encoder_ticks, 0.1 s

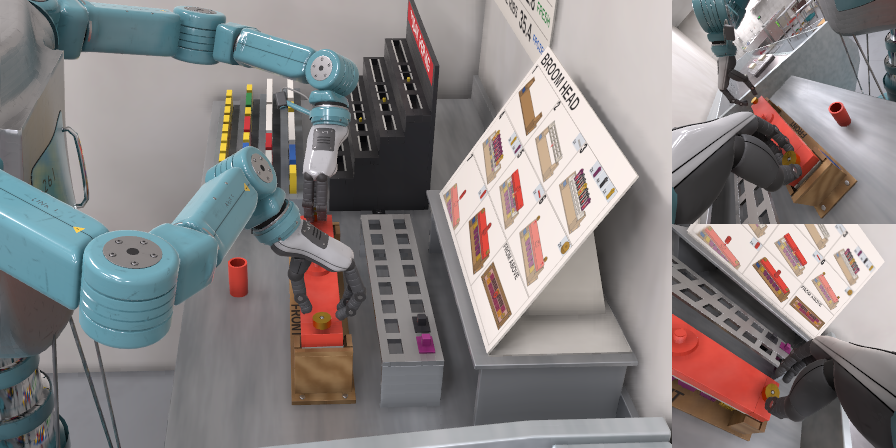R joints 87 41 -91 115 43 -83 87, 511 -158 141, 0 0 -100, 99 -15 0, 32, tips 15 23 124, 24 70 126, 7 70 125. L joints 78 36 -75 79 107 -70 -61, 512 130 122, 0 -1 -100, 12 99 -1, 14, tips 19 -33 124, 24 -66 125, 5 -59 124. Torso joints 321. Base. Camera 461 -1185 899, 5 85 -52, 100 -5 2
3035,2515,1013,3359,2541,1103,3034,32,15,23,124,24,70,126,7,70,125,2933,2458,1190,2947,3263,1250,1348,14,19,-33,124,24,-66,125,5,-59,124,321,0,0,2048

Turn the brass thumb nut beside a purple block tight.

3038,2518,1015,3362,2544,1105,3028,33,15,22,124,24,72,126,7,72,125,2935,2455,1189,2946,3264,1242,1340,0,9,-54,115,22,-52,121,6,-55,122,321,0,0,2048
